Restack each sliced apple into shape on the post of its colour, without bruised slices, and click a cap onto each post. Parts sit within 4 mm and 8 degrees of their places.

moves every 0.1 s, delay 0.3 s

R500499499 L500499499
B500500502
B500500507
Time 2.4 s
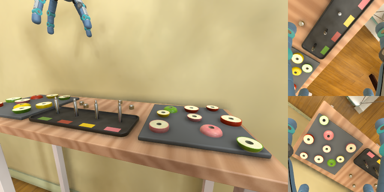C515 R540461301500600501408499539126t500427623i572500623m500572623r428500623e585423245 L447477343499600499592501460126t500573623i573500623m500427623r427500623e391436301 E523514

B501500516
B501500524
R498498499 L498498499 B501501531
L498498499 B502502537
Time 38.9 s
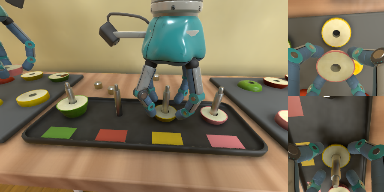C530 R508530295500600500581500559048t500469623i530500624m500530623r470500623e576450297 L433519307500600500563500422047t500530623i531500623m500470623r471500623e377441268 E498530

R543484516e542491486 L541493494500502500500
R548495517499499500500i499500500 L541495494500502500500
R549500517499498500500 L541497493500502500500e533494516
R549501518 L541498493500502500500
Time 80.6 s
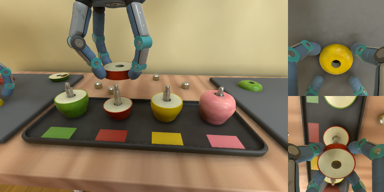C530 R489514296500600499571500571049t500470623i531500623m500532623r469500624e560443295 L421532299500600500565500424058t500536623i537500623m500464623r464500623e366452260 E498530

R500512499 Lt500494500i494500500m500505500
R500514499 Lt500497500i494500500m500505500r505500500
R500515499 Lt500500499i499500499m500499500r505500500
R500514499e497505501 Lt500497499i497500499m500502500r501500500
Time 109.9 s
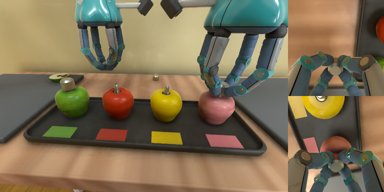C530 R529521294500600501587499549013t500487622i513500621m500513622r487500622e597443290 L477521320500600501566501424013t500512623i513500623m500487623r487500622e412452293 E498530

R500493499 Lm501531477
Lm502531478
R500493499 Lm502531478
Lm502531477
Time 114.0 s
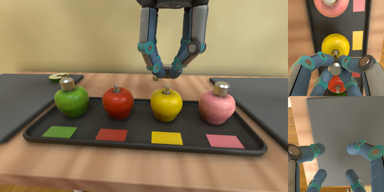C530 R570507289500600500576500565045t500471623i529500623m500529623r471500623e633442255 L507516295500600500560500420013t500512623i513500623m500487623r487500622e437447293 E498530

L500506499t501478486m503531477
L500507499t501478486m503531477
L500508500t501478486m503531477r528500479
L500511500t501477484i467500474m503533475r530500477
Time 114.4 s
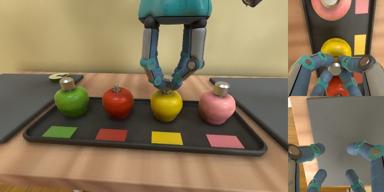C530 R570507289500600500576500565045t500471623i529500623m500529623r471500623e633442255 L507520295500600500560500420013t500512623i513500623m500487623r487500622e438449294 E498530

R501499500 L500514500t501474482i464500470m503535472r533500473
L500516500499501500500t500472479i462500467m500538467r536500469
L499509500t500471477i462500465m500539464r538500466
L499503500m500539465
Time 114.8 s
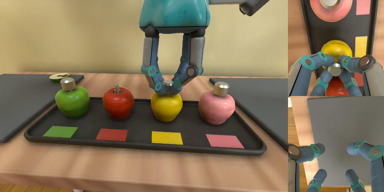C530 R570507289500600501576499565045t500471623i529500623m500529623r471500623e633442255 L508522295501600500560500420012t500512623i513500622m500487622r487500622e438451294 E498530

L500499499
L500496499
L500496499
Lt500473480i464500469m500537469r535500470
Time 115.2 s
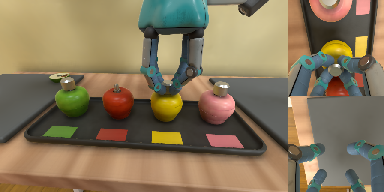C530 R570507289500600500576500565045t500471623i529500623m500529623r471500623e633442255 L508522295501600500559499420012t500512622i513500622m500487622r487500622e437451294 E498530

Lt500471478i461500465m500539465r537500466
hold
Lt500477484i468500475m500532475r531500476
L500498499t500491496i487500494m500513494r512500494
L500499499t500501500i501500500m500499500r499500500
Lt500502500i502500500m500498500r498500500
L500498499t500503499i503500499m500497499r497500499
L500491499t500504499i503500499m500497499r497500499
L500483502t500507500i507500500m500493500r493500500
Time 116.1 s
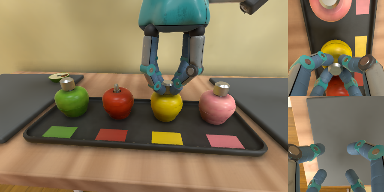C530 R570507289500600500576499565045t500471623i529500623m500529623r471500623e633442255 L508522295501600500559499419016t500514623i515500623m500485623r485500623e438451294 E498530

L500480518
L500484535m500496501r496500501
L500496546500499500500
L500508551500498500500
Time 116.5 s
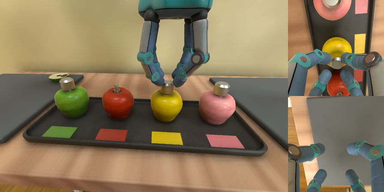C530 R570507289500600500576499565045t500471623i529500623m500529623r471500623e633442255 L508517296501600499559499419026t500520623i519500623m500480623r481500622e437449294 E498530

L499516552501498500500
L499520550501497500500
L500520548501497500500
L500518545501497500500
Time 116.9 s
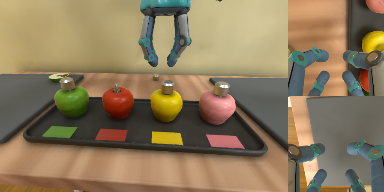C530 R570507289500600500576499565045t500471623i529500623m500529623r471500623e633442255 L508517317501600499561499421032t500522623i523500623m500477623r478500623e439452294 E498530

L499514534
L500509522501498500500
L500504511
hold
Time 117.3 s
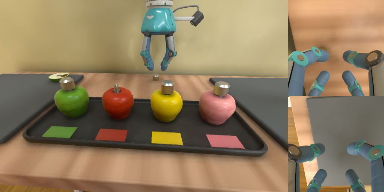C530 R570507289500600500576499565045t500471623i529500623m500529623r471500623e633442255 L508526337500600499564499423032t500522623i523500623m500477623r478500623e449463294 E498530

hold
hold
hold
L500504500
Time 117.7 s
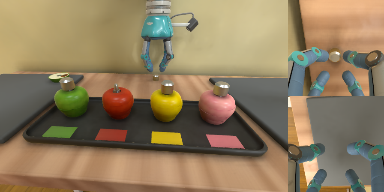C530 R570507289500600500576499565045t500471623i529500623m500529623r471500623e633442255 L508528341500600499565499424032t500522623i523500623m500477623r478500623e455467293 E498530

L500510500
L500514500
L500514500t500496500i496500500m500505500r504500500
L500510499i495500500r505500500
L500504499t500495500m500506500r505500500
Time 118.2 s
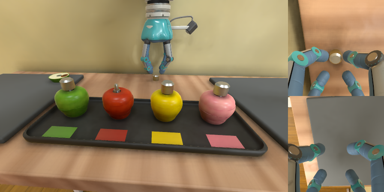C530 R570507289500600500576500565045t500471623i529500623m500529623r471500623e633442255 L508530342501600500565499424032t500522623i523500623m500477623r478500623e455468293 E498530

Lt500495500i495500500m500506500r505500500
L500499499t500495500i495500500m500506500r505500500
Lt500495500i495500500m500506499r505500500
L500497499t500501500i495500500m500501499r505500500
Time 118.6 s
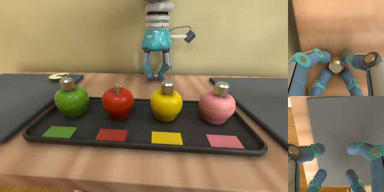C530 R570507289500600500576500565045t500471623i529500623m500529623r471500623e633442255 L508535342501600500565499424023t500518623i519500623m500482624r482500623e456471292 E498530

L500491499t500493496i490500495m500512494r510500495
L499484498t500481489i474500483m500528482r526500483
L495476488t500472480i463500468m500538468r536500468
L489472476t500471478i462500465m500539464r538500464
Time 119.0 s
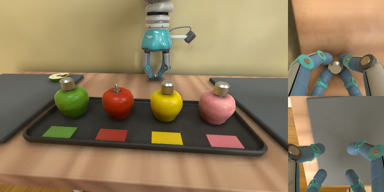C530 R570507289500600500576500565045t500471623i529500623m500529623r471500623e633442255 L508535342501600500565499424018t500515624i516500624m500485624r485500624e456471292 E498530

L482473466500499500500i463500466r537500465e456469506
L479476460t500473479i463500467m500538465r537500466e455469502
L478479457499499500500
L478480456499498500500
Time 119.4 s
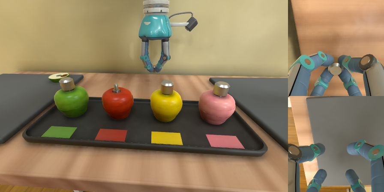C530 R570507289500600500576500565045t500471623i529500623m500529623r471500623e633442255 L505527337500600500565500424013t500513622i513500622m500487623r487500622e447464295 E498530

L478482456499498500500
L478485456499498500500
L479490457499498501500
L481494461499498501500
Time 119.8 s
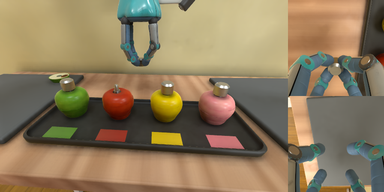C530 R570507289500600500576500565045t500471623i529500623m500529623r471500623e633442255 L495518319501600500567500426012t500513622i513500622m500487623r488500622e429452295 E498530

L485497470499498500500
L490498480
L495499490500499500500
hold
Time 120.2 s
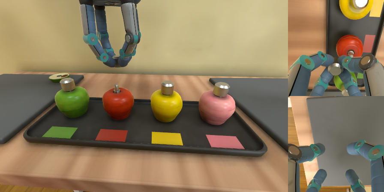C530 R570507289500600500576500565045t500471623i529500623m500529623r471500623e633442255 L486514301500600500569500428012t500513622i513500622m500487623r488500622e416445292 E498530

hold
hold
hold
L504500499
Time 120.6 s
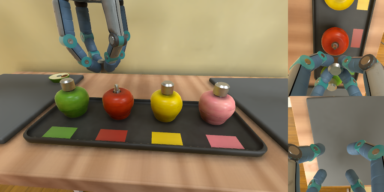C530 R570507289500600500576500565045t500471623i529500623m500529623r471500623e633442255 L483513296501600500571499429012t500513622i513500622m500487623r488500622e413444291 E498530

L507501500
L507504500
L506507500e508502502
L504510499
L502511499
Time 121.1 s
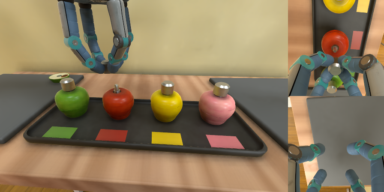C530 R570507289500600500576499565045t500471623i529500623m500529623r471500623e633442255 L485514296501600500571499429012t500513622i513500622m500487623r488500622e415445291 E498530

L500510499
L499508499
L500506499
L500506499
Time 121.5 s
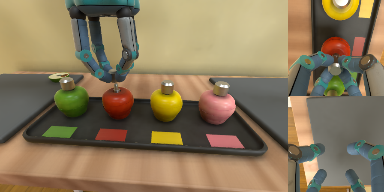C530 R570507289500600500576500565045t500471623i529500623m500529623r471500623e633442255 L487518296501600500571499429012t500513622i513500622m500487623r488500622e417446292 E498530

L500508500
L500511500
L500514500
L500516501
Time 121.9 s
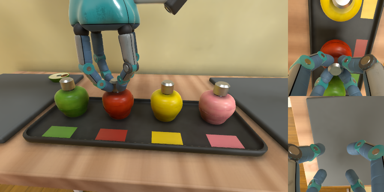C530 R570507289500600500576499565045t500471623i529500623m500529623r471500623e633442255 L487522296501600500571499429012t500513622i513500622m500487622r488500622e417448293 E498530

L500510500
L500503500
L500499499
L500496499
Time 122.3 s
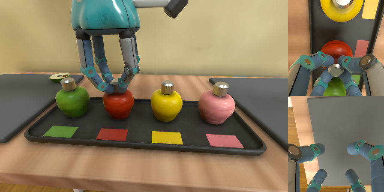C530 R570507289500600501576499565045t500471623i529500623m500529623r471500623e633442255 L487522297501600501571500429012t500512621i513500621m500487622r487500622e418449293 E498530

L500496499
hold
hold
L500498499t500479485i470500477m500531476r530500477
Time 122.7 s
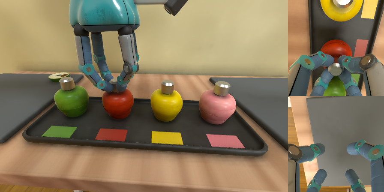C530 R570507289500600500576500565045t500471623i529500623m500529623r471500623e633442255 L487522296500600500571499429012t500513622i513500622m500487622r488500622e417448293 E498530

L500499499t500492496i488500494m500512494r512500494
Lt500501500i501500500m500499500r499500500
L500498499t500502500i502500500m500498500r498500500
L500495499t500503500i503500500m500498500r498500500
L500489499t500503500i503500500m500497500r497500500
L497480499t500506500i506500500m500494500r494500500
L493475500i504500500
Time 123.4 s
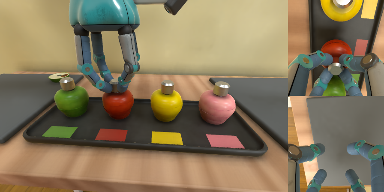C530 R570507289500600500576500565045t500471623i529500623m500529623r471500623e633442255 L487521296501600500571499429018t500516622i516500623m500485623r485500623e417448293 E498530

L484472500t500512500i512500500m500487500r487500500e484483490
Re498497500 L476470500t500513501i514500501m500486501r486500501
L472470501
L471473501m500493500r493500500
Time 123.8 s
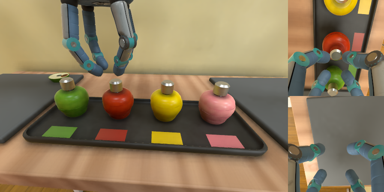C530 R570507289500600500576500565045t500471623i529500623m500529623r471500623e633442255 L484513297501600500571499429029t500522622i521500623m500479623r479500623e415445291 E498530

L474477501i503500500
L478480500t500501500
L484485500
L490489500
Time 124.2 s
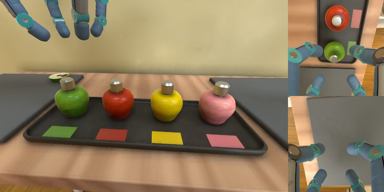C530 R570507289500600500576499565045t500471623i529500623m500529623r471500623e633441255 L472501297501600500571499429053t500533623i533500623m500467623r467500623e403438285 E498530

L495494500
hold
hold
hold
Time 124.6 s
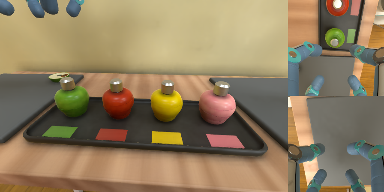C530 R570507289500600500576500565045t500471623i529500623m500529623r471500623e633441255 L466496297501600499571499429055t500534623i534500623m500466623r466500623e396436281 E498530

hold
hold
hold
L500499500
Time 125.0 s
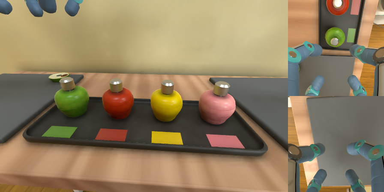C530 R570507289500600500576500565045t500471623i529500623m500529623r471500623e633441254 L466496297501600499571499429055t500534623i534500623m500466623r466500623e396436281 E498530

hold
hold
hold
hold
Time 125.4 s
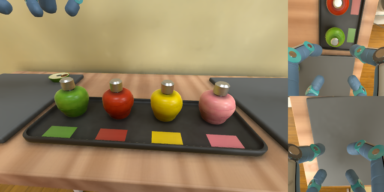C530 R570507289500600500576499565045t500471623i529500623m500529623r471500623e633441254 L466496298501600499571499429055t500534623i534500623m500466623r466500623e396436281 E498530

done
